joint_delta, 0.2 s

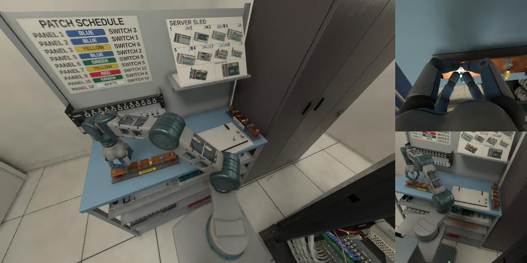R joints 19 -75 43 60 1 77 -163, 494 352 85, 0 0 -100, -78 -63 0, 17, tips 0 -18 157, 18 0 158, 0 18 157, -17 0 158. Torso joints 549. Base. Camera 16 134 674, 67 -25 -70, -35 -94 0

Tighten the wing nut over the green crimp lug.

R500500500500500501500503t500498500i502500500m500501500r498500500 B500500500
